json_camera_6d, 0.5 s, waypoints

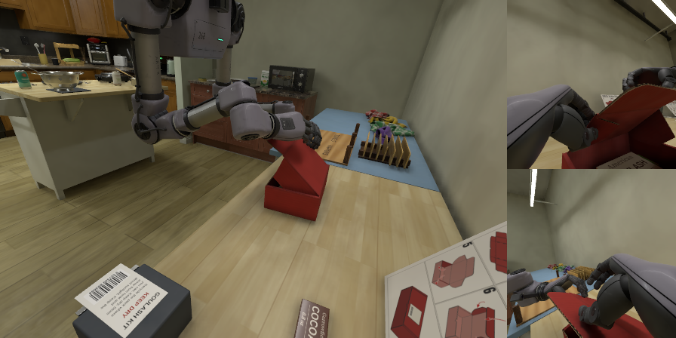R 112 -118 710, 16 17 97, 95 -30 -10, 40, tips 17 23 124, 23 78 125, 5 79 125, -14 79 121, -35 80 110. L 194 -88 820, -8 82 -57, -66 39 64, 0, tips 13 -40 123, 21 -54 124, 5 -55 122, -11 -55 122, -30 -54 109. Base. Camera 1241, 7 -90 -44
{"right": {"position": [0.112, -0.118, 0.710], "rotation": [-0.277, -0.938, 0.210, 0.948, -0.302, -0.099], "gripper": 0.040, "thumb": [0.017, 0.023, 0.124], "index": [0.023, 0.078, 0.125], "middle": [0.005, 0.079, 0.125], "ring": [-0.014, 0.079, 0.121], "little": [-0.035, 0.080, 0.110]}, "left": {"position": [0.194, -0.088, 0.820], "rotation": [-0.747, -0.430, -0.507, -0.660, 0.387, 0.644], "gripper": 0.000, "thumb": [0.013, -0.040, 0.123], "index": [0.021, -0.054, 0.124], "middle": [0.005, -0.055, 0.122], "ring": [-0.011, -0.055, 0.122], "little": [-0.030, -0.054, 0.109]}, "base": [0.000, 0.000, 0.000]}

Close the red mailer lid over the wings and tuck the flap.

{"right": {"position": [0.123, -0.081, 0.724], "rotation": [-0.097, -0.988, 0.117, 0.995, -0.101, -0.025], "gripper": 0.055, "thumb": [0.014, 0.010, 0.124], "index": [0.023, 0.080, 0.126], "middle": [0.005, 0.079, 0.125], "ring": [-0.014, 0.080, 0.121], "little": [-0.035, 0.081, 0.109]}, "left": {"position": [0.195, -0.089, 0.819], "rotation": [-0.747, -0.428, -0.508, -0.660, 0.387, 0.644], "gripper": 0.000, "thumb": [0.018, -0.069, 0.108], "index": [0.020, -0.043, 0.119], "middle": [0.005, -0.044, 0.116], "ring": [-0.011, -0.049, 0.119], "little": [-0.030, -0.054, 0.109]}, "base": [0.000, 0.000, 0.000]}
